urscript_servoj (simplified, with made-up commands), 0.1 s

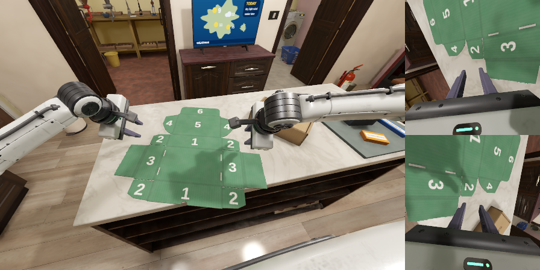R joints 100 61 -108 130 55 -80 5, 473 -279 951, 50 -18 -85, 80 -29 53, 40. L joints 69 34 -67 95 55 -76 -54, 615 125 951, 50 -18 -85, -80 28 -53, 40. Torso joints 377. Base. Head -14 46. Camera 148 -20 1347, 68 -17 -72, -25 -97 0
right: servoj([1.7454, 1.0563, -1.8861, 2.2688, 0.9597, -1.4016, 0.0786])
right: rq_move(176)
left: servoj([1.2047, 0.6017, -1.1626, 1.6520, 0.9620, -1.3203, -0.9475])
left: rq_move(176)
set_torso([0.377])
set_base([0.000, 0.000, 0.0000])
set_head([-0.2479, 0.7995])

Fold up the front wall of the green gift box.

right: servoj([1.7313, 1.0553, -1.8922, 2.2535, 0.9440, -1.3864, 0.0746])
left: servoj([1.1975, 0.5903, -1.1681, 1.6317, 0.9527, -1.3062, -0.9527])
set_base([0.000, 0.000, 0.0004])
set_head([-0.2450, 0.7993])
